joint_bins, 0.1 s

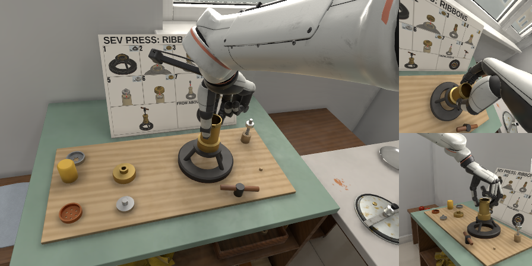R joints 5 31 84 -51 52 55, 764 -136 150, -1 0 -100, 64 -77 0, 43, tips 21 30 176, 34 95 178, 9 95 178, -14 57 94, -30 55 85. Torso joints 456. Camera 343 163 559, 64 -40 -65, -46 -88 10

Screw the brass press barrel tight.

128 128 127 127 130 129 49 128 133 126 128 125 127 128 126 127 128 128 127 128 128 127 128
